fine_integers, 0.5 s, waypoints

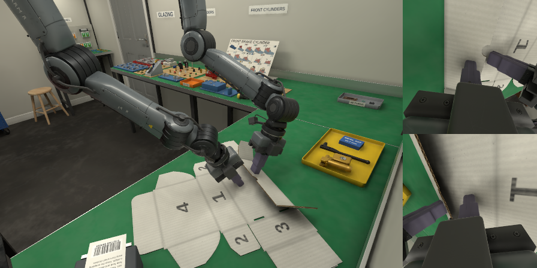R 351 98 15, 22 45 -86, -39 -77 -50, 0. L 372 160 37, -16 -30 -94, -44 -83 34, 0. Base. Camera 651 -334 498, -63 59 -50, 71 70 -6
35080,9778,1544,-25499,6098,-1596,0,37206,16023,3728,27175,-6771,-1155,0,0,0,0

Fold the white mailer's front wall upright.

35068,9774,809,-25525,6107,-1613,0,36780,15809,2582,27293,-6749,-1163,0,4,7,0
